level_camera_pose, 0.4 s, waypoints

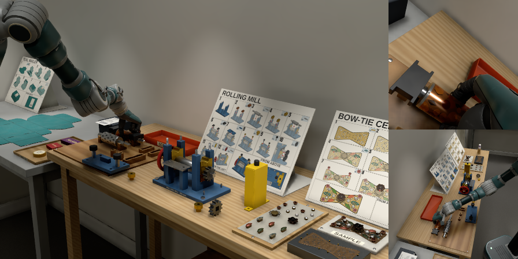R -277 631 1913, -9 99 -8, 70 12 71, 25, tips 17 26 125, 24 66 125, 6 66 125, -11 43 56, -22 41 51. Base. Camera 648, 0 29 96, 100 0 0
R431658728491599492570512571025t500500500i500500500m500500500r500500500l500500500 B500500500

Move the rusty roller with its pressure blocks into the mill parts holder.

R431657728491599492570512571011t502521494i498490497m499491497
